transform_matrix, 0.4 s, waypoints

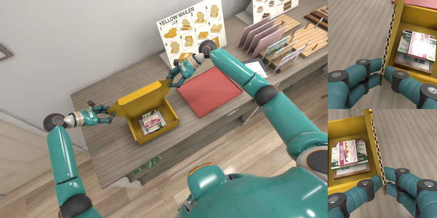R 598 -131 962, 19 71 -68, 97 -24 2, 0, tips 0 -7 145, 12 6 146, -12 8 147. L 607 180 956, 16 -70 -69, -98 -22 -1, 0, tips 0 9 145, 12 -5 146, -12 -7 147. Base. Camera 158 70 1609, 45 -15 -88, -48 -87 -11
right matrix: 0.152 0.971 0.185 0.598 0.666 -0.239 0.707 -0.131 0.731 0.016 -0.683 0.962; gripper: 0.000; thumb: 0.000 -0.007 0.145; index: 0.012 0.006 0.146; middle: -0.012 0.008 0.147
left matrix: 0.143 -0.976 0.164 0.607 -0.676 -0.217 -0.704 0.180 0.723 -0.010 -0.691 0.956; gripper: 0.000; thumb: 0.000 0.009 0.145; index: 0.012 -0.005 0.146; middle: -0.012 -0.007 0.147
base: 0.000 0.000 0.000

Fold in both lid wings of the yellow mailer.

right matrix: 0.233 0.928 0.289 0.584 0.641 -0.370 0.672 -0.129 0.732 0.029 -0.681 0.962; thumb: 0.000 0.017 0.131; index: 0.012 -0.011 0.137; middle: -0.012 -0.014 0.135
left matrix: 0.218 -0.941 0.260 0.595 -0.653 -0.339 -0.678 0.179 0.726 -0.022 -0.688 0.955; thumb: 0.000 -0.014 0.131; index: 0.012 0.013 0.136; middle: -0.012 0.014 0.135
